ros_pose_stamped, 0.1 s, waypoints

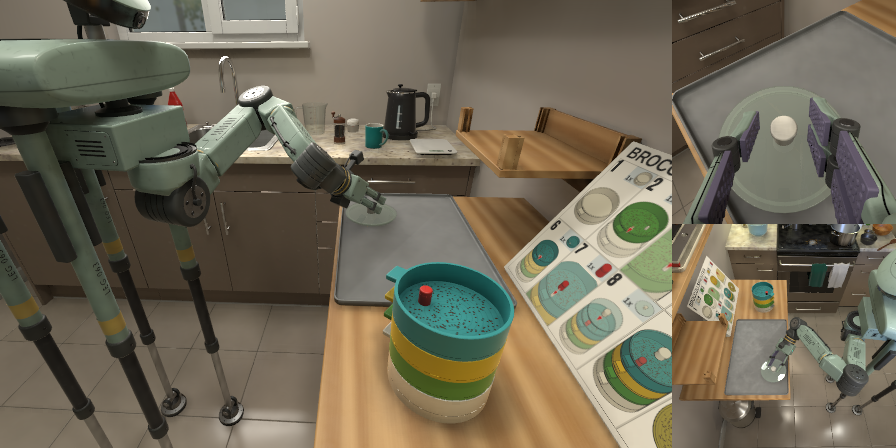R 626 216 49, 41 69 -60, 86 -51 0, 45. Base. Camera 694 -577 414, -17 86 -48, 98 19 -1
pose: {position: {x: 0.6258, y: 0.2161, z: 0.0494}, orientation: {x: -0.778, y: -0.440, z: -0.390, w: 0.223}}
gripper: {position: 0.0446}
base: {forward: 0.0000, left: 0.0000, turn_left: 0.000}

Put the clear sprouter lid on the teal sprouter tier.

pose: {position: {x: 0.6261, y: 0.2164, z: 0.0459}, orientation: {x: -0.782, y: -0.436, z: -0.388, w: 0.221}}
gripper: {position: 0.0000}
base: {forward: 0.0002, left: 0.0001, turn_left: 0.000}
